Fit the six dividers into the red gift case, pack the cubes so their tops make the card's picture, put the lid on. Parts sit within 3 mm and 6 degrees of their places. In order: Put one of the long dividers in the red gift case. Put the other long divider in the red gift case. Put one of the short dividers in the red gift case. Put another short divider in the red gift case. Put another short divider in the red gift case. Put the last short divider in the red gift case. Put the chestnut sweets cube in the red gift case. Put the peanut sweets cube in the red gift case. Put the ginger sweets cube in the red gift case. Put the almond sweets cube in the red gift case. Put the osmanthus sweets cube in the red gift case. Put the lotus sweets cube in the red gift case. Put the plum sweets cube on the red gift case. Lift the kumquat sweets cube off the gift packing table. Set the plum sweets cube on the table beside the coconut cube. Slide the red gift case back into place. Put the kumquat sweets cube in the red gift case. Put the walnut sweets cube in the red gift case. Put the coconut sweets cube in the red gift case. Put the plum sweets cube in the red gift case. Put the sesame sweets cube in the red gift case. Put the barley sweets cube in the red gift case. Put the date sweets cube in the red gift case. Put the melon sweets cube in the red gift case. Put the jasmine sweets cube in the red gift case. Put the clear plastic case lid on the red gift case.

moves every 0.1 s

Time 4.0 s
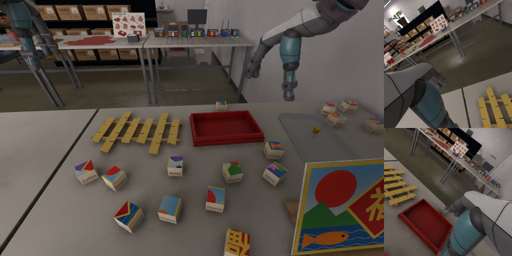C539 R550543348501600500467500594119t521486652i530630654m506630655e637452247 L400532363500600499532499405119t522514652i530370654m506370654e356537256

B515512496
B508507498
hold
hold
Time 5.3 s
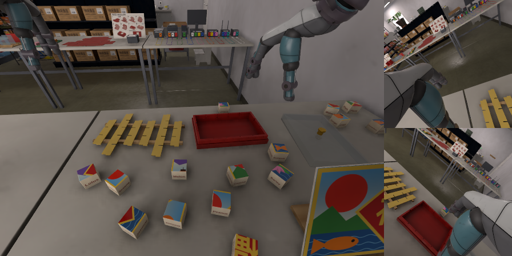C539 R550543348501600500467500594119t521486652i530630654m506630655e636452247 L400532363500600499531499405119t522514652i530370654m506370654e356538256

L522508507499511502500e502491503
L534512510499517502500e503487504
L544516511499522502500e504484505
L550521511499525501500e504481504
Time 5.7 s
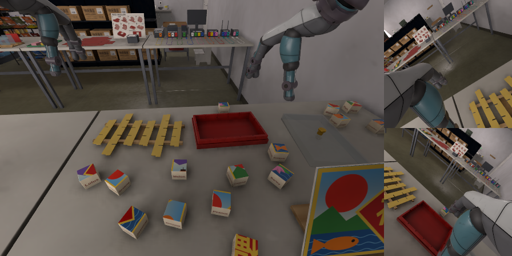C539 R550543348501600500467500594119t521486652i530630654m506630655e636452247 L415537367495600498506498400119t522514652i530370654m506370654e357533258

L553525509499527501500e504478503
L553528506499527499500e505478504
L551529503499526498500e504479502
L545529501500524497500e504478501
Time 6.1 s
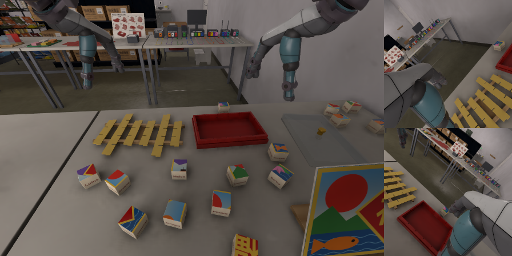C539 R550543348501600500467500594119t521486652i530630654m506630655e636452247 L435549369495600497470496405119t522514652i530370654m506370654e359524260

L538526499501521497500e503478499
L530524498501517496500e502481498
L523519499501513496500e502485500
L516514499501509496500e502487498
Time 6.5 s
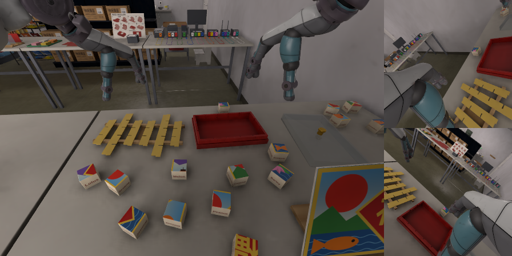C539 R550543348501600500467500594119t521486652i530630654m506630655e636452247 L447558368498600499449498414119t522514652i530370654m506370654e361516260

L510510499500506497500e501493499
hold
hold
hold
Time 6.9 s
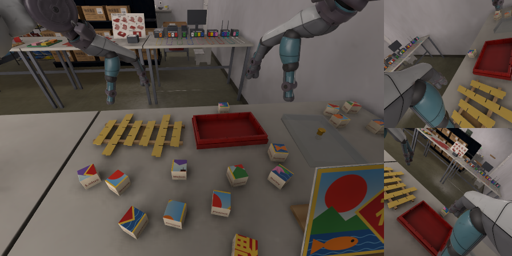C539 R550543348501600500467500594119t521486652i530630654m506630655e636452247 L449560368500600499446499416119t522514652i530370654m506370654e361514260

hold
R501500500
R502499500
R504499500
R507498500
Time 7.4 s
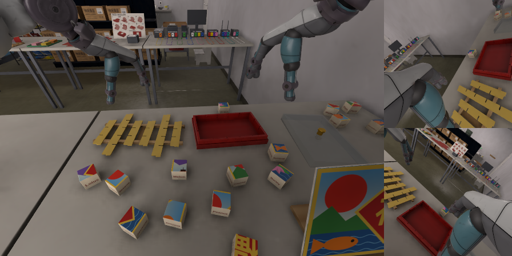C539 R551543348501600500467500594119t521486652i530630654m506630655e637453246 L449560368500600499446499416119t522514652i530370654m506370654e361514260

R510498501501501501500
R512498501
R513498500
R515497500500501501500e514514492
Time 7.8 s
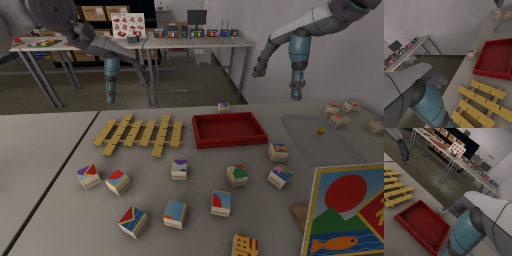C539 R555542348500600501468499595119t521486652i530630654m506630655e641456244 L449560368500600499446499416119t522514652i530370654m506370654e361514260

R517497500e516516491
R519498500500501501500e516517490
R520499500e516517490
R520499499500500501500e517519489
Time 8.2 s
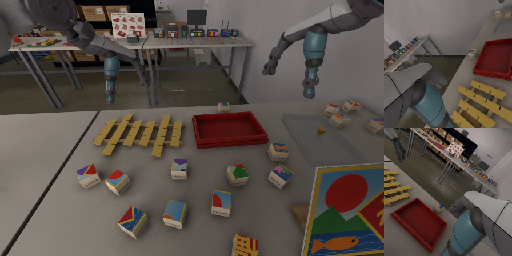C539 R562541348498600501469498595119t521486652i530630654m506630655e647462240 L449559368500600499446499416119t522514652i530370654m506370654e361514260

R520500499500500502500e518521490
R520502499500500502500e519523490
R519503499500499502500e520526491
R519505498e519528492
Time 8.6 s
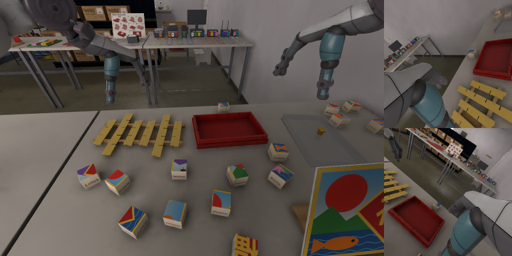C539 R570542348495600501468497595119t521486652i530630654m506630655e655472236 L449559368500600499446499416119t522514652i530370654m506370654e361514260

R517505498500498502500e518529493
R516507498499498502500e518530495
R514508498499497502500e517531497
R512510498499496502500e516533499
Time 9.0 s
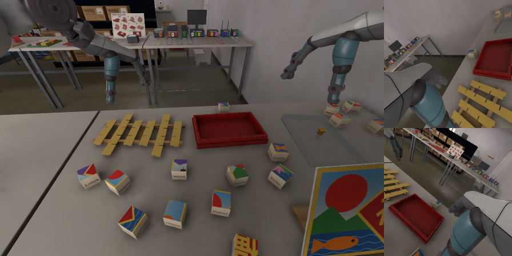C539 R576544347492600500465497594119t521486652i530630654m506630655e663485233 L449559368500600499446499416119t522514652i530370654m506370654e361514260

R509510498499495502500e515534501
R507511499499495502500e514535504
R504512499499494502500e513535506
R501512499499493502500e511535508
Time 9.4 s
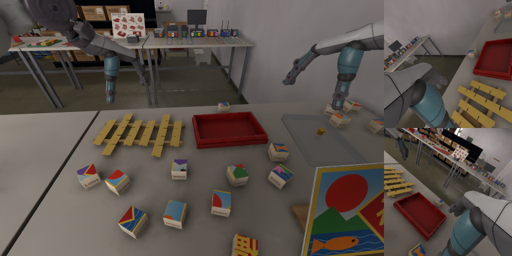C539 R579549346488599499458496591119t521486652i530630654m506630655e669499234 L449559368500600499446499416119t522514652i530370654m506370654e361514260

R499512500499492501500e510535511
R496512501499492501500e508534514
R493512501500491501500e506532515
R491511501500491501500e504531517
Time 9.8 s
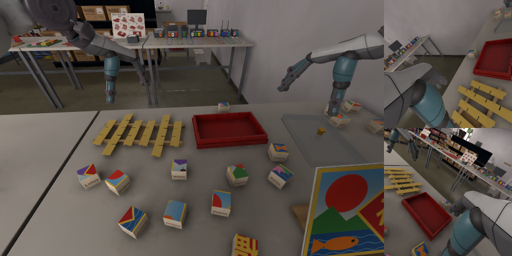C539 R578553346486599497448496585119t521486652i530630654m506630655e672512238 L449559368500600499446499416119t522514652i530370654m506370654e361514260

R489510501500490501500e503530518
R487509501500490500500e501527521
R485509501500489500500e500524521
R484507502500489499500e499523523
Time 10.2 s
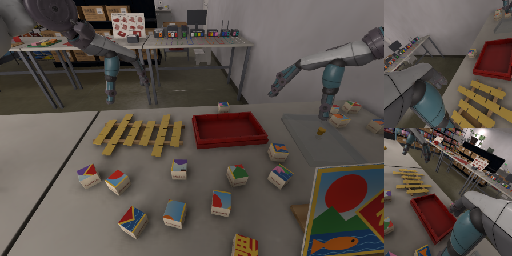C539 R573557346486599495436495577119t521486652i530630654m506630655e673523246 L449559368500600499446499416119t522514652i530370654m506370654e361514260

R483506502501489499500e497521524 L500501500
R483504502501489499500e496519524
R483504501501489499500e495515523
R483503501501489498500e494512524
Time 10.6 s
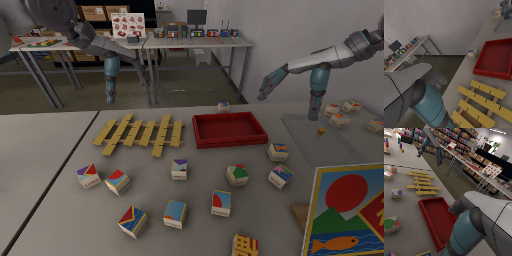C539 R566559347489599494425495566119t521486652i530630654m506630655e671531256 L449559368500600499446499416119t522514652i530370654m506370654e361514260

R483502501502489498500e494510523
R483501501502489498500e494508521
R484500501502490498500e493505521
R485500500501491498500e494504520
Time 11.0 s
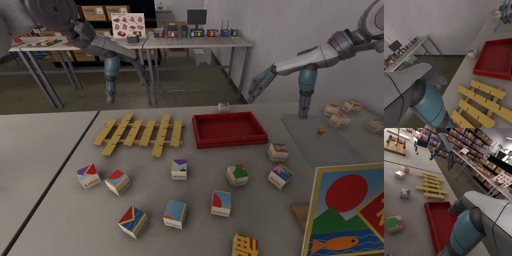C539 R560560348492600496416496555119t521486652i530630654m506630655e669534265 L449559368500600499446499416119t522514652i530370654m506370654e361514260

R486499500502492498500
R488499501502492498500
R489499501502492497500
R490499501502493498500
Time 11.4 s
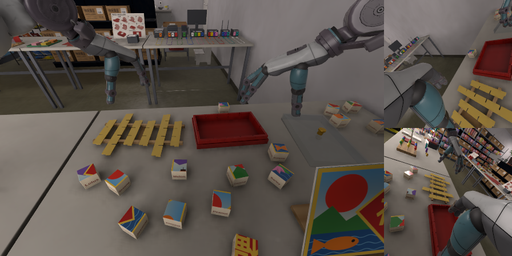C539 R555559348496600498410498543119t521486652i530630654m506630655e666535271 L449559368500600499446499416119t522514652i530370654m506370654e361514260

R490499500501494498500
R492499500501495498500
R493498500501496498500
R495499500501496499500
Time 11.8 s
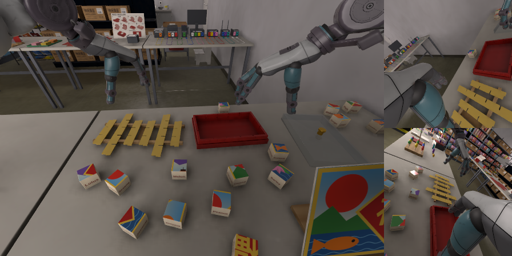C539 R551559348499600499407499536119t521486652i530630654m506630655e664536276 L449559368500600499446499416119t522514652i530370654m506370654e361514260

R496499500501497499500
hold
R498499499500499500500
R499500499
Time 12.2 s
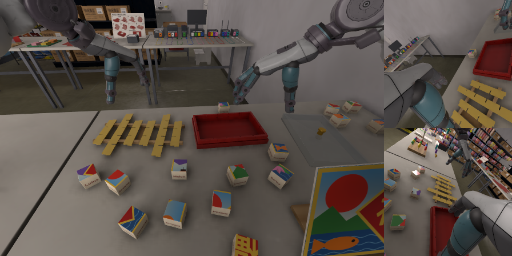C539 R550558348500600500406500533119t521486652i530630654m506630655e663536278 L449559368500600499446499416119t522514652i530370654m506370654e361514260

hold
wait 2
Li499500500m500502500
Li497500500m500524498
Li495500500m500553482
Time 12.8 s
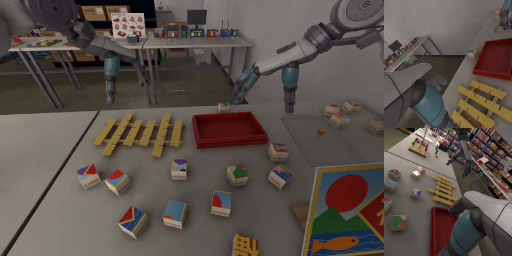C539 R550558348500600500406500533119t521486652i530630654m506630655e663536278 L449559368500600499446499416115t522514652i528370653m506386653e361514260

Li494500499m502566454
Li495500499m503547449
Lm502520464
hold
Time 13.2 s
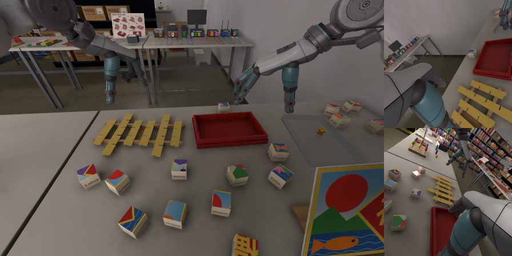C539 R550558348500600500406500533119t521486652i530630654m506630655e663536278 L449559368500600499446499416083t522514652i522375654m508445599e361514260

Lm500502492
Lm500500494
Lm500500496
Rt500502501i500498501m500498500 L502502500500503500500t500498501i499503500
